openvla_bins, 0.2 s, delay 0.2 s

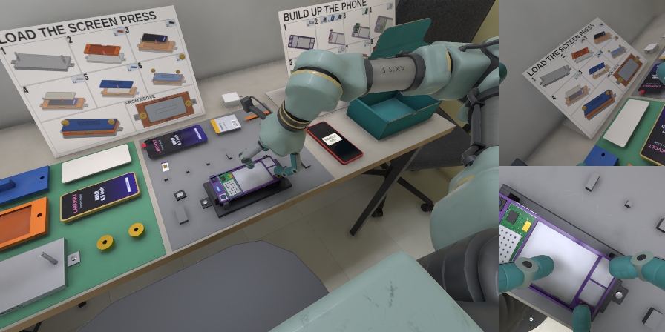R 34 -11 562, -28 48 83, 86 -25 44, 55, tips 0 -36 139, 30 18 137, -30 17 137. L -464 -15 326, 25 -69 68, 97 20 -16, 142, tips 0 82 147, 71 -41 147, -71 -41 147. Base. Head -27 49. Camera 1283, 0 -65 -76

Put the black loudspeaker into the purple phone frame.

96 136 123 125 123 99 68 128 129 128 126 127 128 129 127 128 127 128 128 128 128 128 255 128 128 128 128 128 128 128 128 128 128 128 128 128 128
